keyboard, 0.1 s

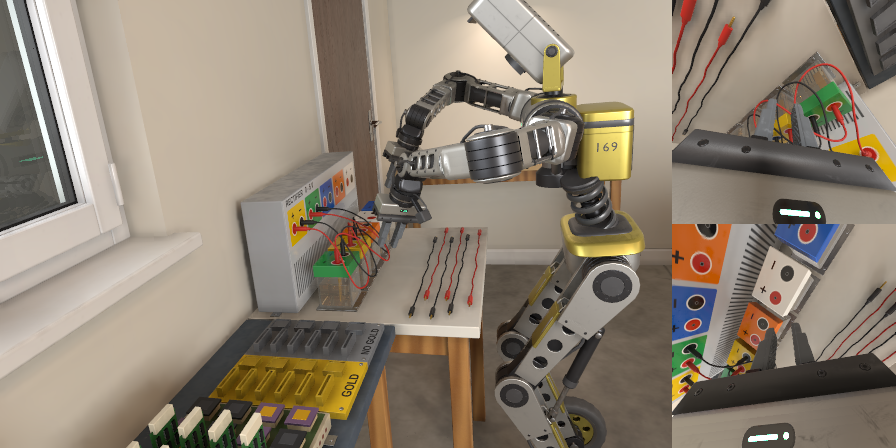R 130 356 1538, -40 91 13, 84 31 44, 22. L 79 421 1214, -32 90 29, -93 -24 -27, 22. Base. Camera 579, -3 29 96, 99 11 0

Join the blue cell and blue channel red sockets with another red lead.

R> d12 f5 w12 i1 e4 l1 L> d5 f3 w5 k3 e2 l1
